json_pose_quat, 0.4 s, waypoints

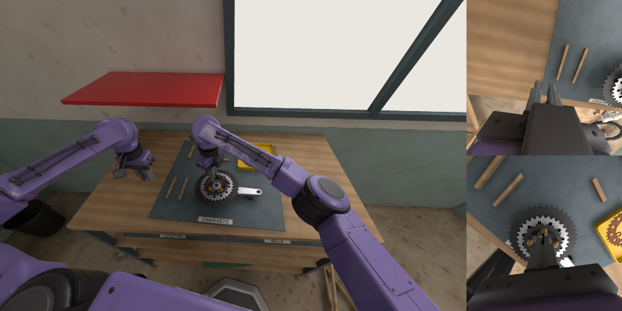R 469 175 118, 0 1 -100, 93 -37 0, 4. L 398 406 123, 0 0 -100, 13 -99 0, 16. Base. Head 13 46. Camera 129 18 596, 68 15 -72, 22 -98 0
{"right": {"position": [0.469, 0.175, 0.118], "rotation": [0.003, -0.827, -0.562, -0.001], "gripper": 0.004}, "left": {"position": [0.398, 0.406, 0.123], "rotation": [0.001, -0.998, -0.066, 0.001], "gripper": 0.016}, "base": [0.000, 0.000, 0.000], "head": [0.220, 0.800]}

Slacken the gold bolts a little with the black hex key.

{"right": {"position": [0.449, 0.181, 0.123], "rotation": [0.001, -0.995, -0.104, -0.002], "gripper": 0.000}, "head": [0.218, 0.801]}
